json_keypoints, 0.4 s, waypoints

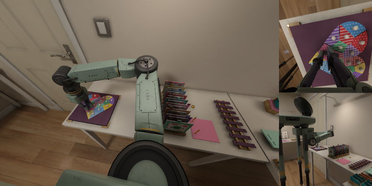R 503 398 38, 0 0 -100, 99 -17 0, 10. Base. Head 10 48. Camera 234 14 539, 66 12 -74, 17 -98 0
{"arm": {"points": [503.2, 398.1, 157.6, 488.3, 400.7, 37.7, 517.6, 395.7, 37.6]}, "base": [0.0, 0.0, 0.000], "head": [0.175, 0.836]}

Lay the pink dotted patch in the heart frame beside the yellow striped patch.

{"arm": {"points": [503.1, 398.2, 151.7, 490.0, 400.5, 31.8, 515.7, 396.1, 31.7]}}
